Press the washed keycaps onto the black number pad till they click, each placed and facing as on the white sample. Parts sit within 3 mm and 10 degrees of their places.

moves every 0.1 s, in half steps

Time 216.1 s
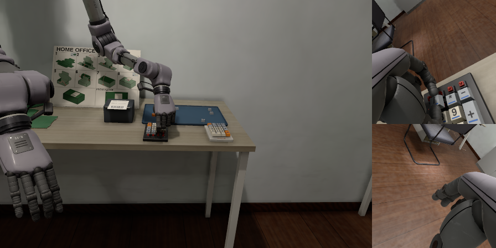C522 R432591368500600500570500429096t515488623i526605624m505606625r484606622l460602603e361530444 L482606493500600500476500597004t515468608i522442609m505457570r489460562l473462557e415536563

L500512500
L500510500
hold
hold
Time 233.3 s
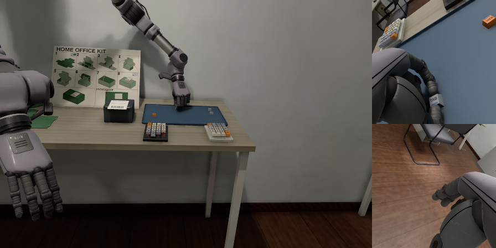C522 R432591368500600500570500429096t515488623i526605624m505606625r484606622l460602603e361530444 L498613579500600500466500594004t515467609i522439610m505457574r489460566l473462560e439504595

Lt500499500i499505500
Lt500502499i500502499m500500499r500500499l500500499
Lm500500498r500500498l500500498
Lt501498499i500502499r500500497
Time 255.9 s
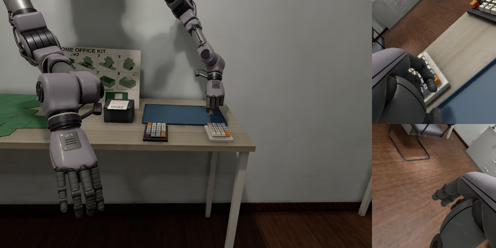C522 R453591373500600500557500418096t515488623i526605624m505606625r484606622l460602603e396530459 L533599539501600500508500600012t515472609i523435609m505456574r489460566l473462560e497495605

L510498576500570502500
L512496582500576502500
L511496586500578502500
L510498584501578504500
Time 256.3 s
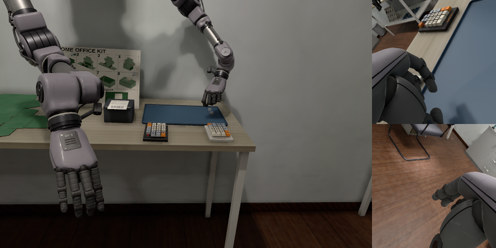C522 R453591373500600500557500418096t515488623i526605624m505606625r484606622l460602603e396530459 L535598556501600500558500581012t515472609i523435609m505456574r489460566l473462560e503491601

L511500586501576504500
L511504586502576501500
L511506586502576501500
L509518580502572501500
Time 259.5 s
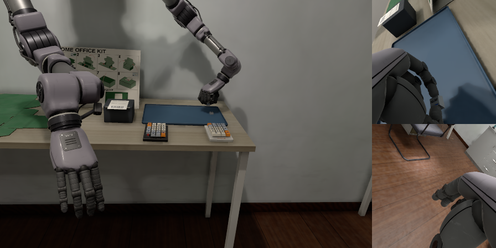C522 R453591373500600500557500418096t515488623i526605624m505606625r484606622l460602603e396530459 L533602571502600501595498532004t516469608i522443610m505456571r489460563l473462556e500503595

L430488390497440503500
L429498386497436503500
L431498387498436500500
L431498385498436500500
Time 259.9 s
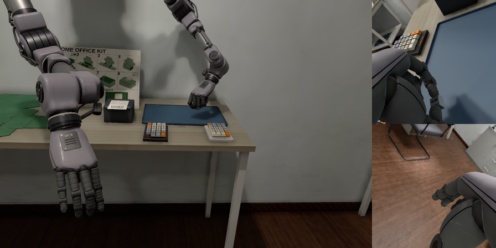C522 R453591373500600500557500418096t515488623i526605624m505606625r484606622l460602603e396530459 L519602548501600502572498570004t516469608i522443610m505456571r489460563l473461556e497498602

L431500387498438500500
L431502387498438500500
L430500383496436499500
L431498385496438499500
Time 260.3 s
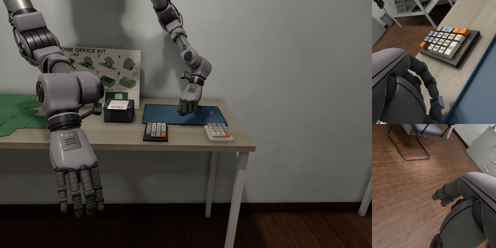C522 R453591373500600500557500418096t515488623i526605624m505606625r484606622l460602603e396530459 L505602525500600501535499593004t516469608i522443610m505456571r489460563l473461556e482509604

L435498386498438499500
L437498386500438498500
L438498392500442498500
L443498403500448498500
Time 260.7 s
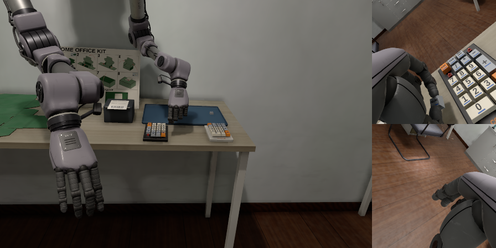C522 R453591373500600500557500418096t515488623i526605624m505606625r484606622l460602603e396530459 L493602503499600500494500600004t516469608i522443610m505456571r489460563l473461556e449529590

L454502421500456498500
L469510448500470498500
L482514469500482500500
L493510487
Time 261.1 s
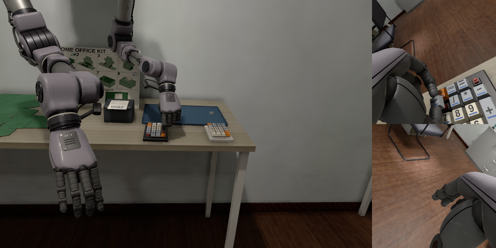C522 R453591373500600500557500418096t515488623i526605624m505606625r484606622l460602603e396530459 L487604493499600500475500597004t516469608i522443610m505456571r489460563l473461556e429534573

hold
hold
hold
L500508500500504498500
L502514500500506498500
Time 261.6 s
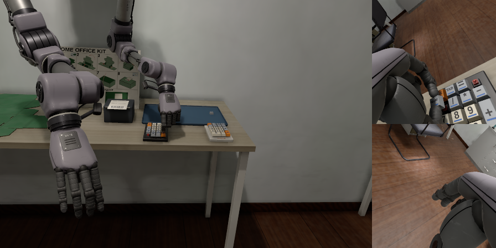C522 R453591373500600500557500418096t515488623i526605624m505606625r484606622l460602603e396530459 L487604493500600500476500597004t516469608i522443610m505456571r489460563l473461556e428534572

L502516500
L500512500500502500500
L498508500
L500506500
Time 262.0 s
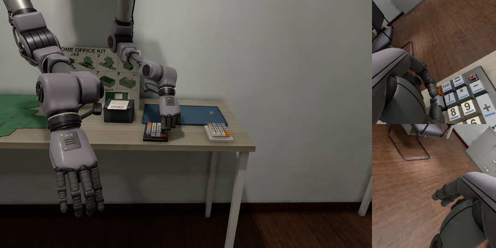C522 R453591373500600500557500418096t515488623i526605624m505606625r484606622l460602603e396530459 L487607493500600500478500598004t516469608i522443610m505456571r489460563l473461556e430535572

L500504500
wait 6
L498502500
hold
hold
hold
hold
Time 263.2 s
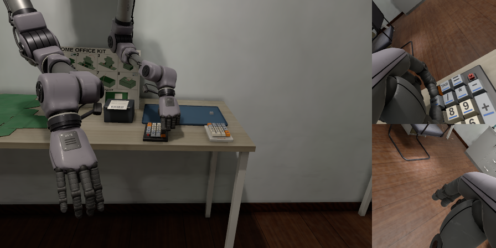C522 R453591373500600500557500418096t515488623i526605624m505606625r484606622l460602603e396530459 L487608493500600500478500598004t516469608i522443610m505456571r489460563l473461556e429535571

L500502500500498500500t500498500i500502499
L500504500t500499500i500501500
Lt500501500i500499500
hold
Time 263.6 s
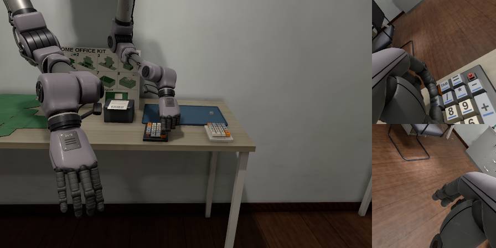C522 R453591373500600500557500418096t515488623i526605624m505606625r484606622l460602603e396530459 L487608493500600500477500597005t515470609i522443610m505456571r489460563l473461556e429535571

Lt500502500i500498500
hold
Lt500504500i500497500
L500494500i500496500
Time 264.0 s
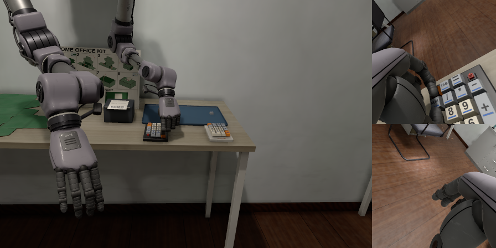C522 R453591373500600500557500418096t515488623i526605624m505606625r484606622l460602603e396530459 L487608493500600500477500597009t515472608i522441609m505456571r489460563l473461556e429535571

L500488500t500503500
L500490502t500502500
Lt500499500i500498500m500500501r500500501l500500501
L500498500t500497500m500500502r500500502l500501502
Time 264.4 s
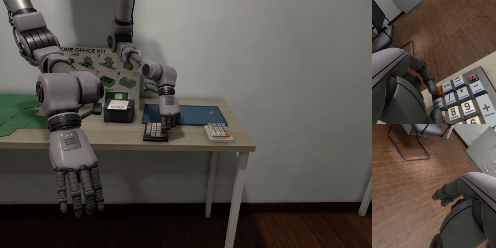C522 R453591373500600500557500418096t515488623i526605624m505606625r484606622l460602603e396530459 L487606493500600500477500597012t515473608i522437609m505456571r489460563l473462557e429535572

Lt500496500m500500503r500500502l500501502
Lr500500502l500501502
hold
Lt500498500i500503500m500500501l500500501
L499498502t500496500i500505500
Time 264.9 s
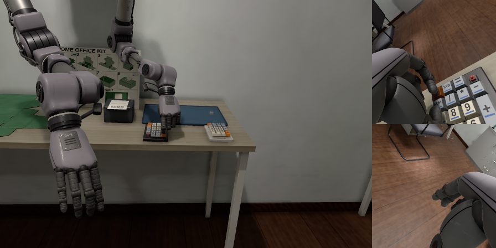C522 R453591373500600500557500418096t515488623i526605624m505606625r484606622l460602603e396530459 L487606493500600500477500597008t515470608i522438609m505457574r489460566l473463559e429535572

hold
Lt500497500i500505500
L500502500t500497500i500505500
L500504500i500505500
